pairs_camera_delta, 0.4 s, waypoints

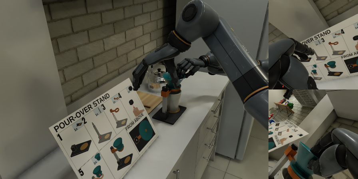R 250 -66 1095, -64 77 7, -64 -47 -61, 0, tips 17 44 122, 25 59 124, 6 56 125, -14 63 120. L 71 -18 655, 5 89 45, 97 6 -23, 96, tips 17 13 122, 29 -106 123, 6 -107 125, -18 -107 121. Base. Camera 1466, -5 -89 -45

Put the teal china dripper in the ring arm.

R: position x=+0 y=+2 z=+1 rotation rx=+0.0 ry=+0.0 rz=+0.1 thumb thumb_x=-1 thumb_y=+0 thumb_z=+0 index index_x=+0 index_y=-1 index_z=+0 middle middle_x=+0 middle_y=-1 middle_z=+0 ring ring_x=+0 ring_y=-1 ring_z=+0 | L: position x=+0 y=+0 z=+0 | base forward=+0 left=+0 turn_left=+0.0
